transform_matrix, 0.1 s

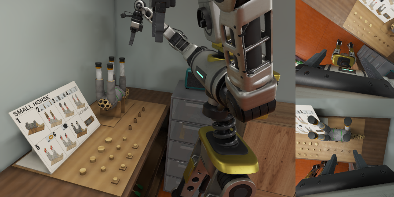R 366 -588 465, 24 -2 -97, -5 -100 1, 51. L 274 56 581, 0 0 -100, 0 -100 0, 110. Base. Camera 333 674 648, -6 -92 -40, -100 5 3
right matrix: 0.969 -0.050 0.241 0.366 -0.047 -0.999 -0.017 -0.588 0.241 0.005 -0.970 0.465; gripper: 0.051
left matrix: 1.000 0.001 0.000 0.274 0.001 -1.000 -0.001 0.056 0.000 0.001 -1.000 0.581; gripper: 0.110
base: 0.000 0.000 0.000

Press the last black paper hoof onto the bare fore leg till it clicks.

right matrix: 0.970 -0.050 0.239 0.362 -0.048 -0.999 -0.016 -0.586 0.240 0.004 -0.971 0.472
left matrix: 1.000 0.000 0.000 0.274 0.000 -1.000 -0.001 0.056 0.000 0.001 -1.000 0.582
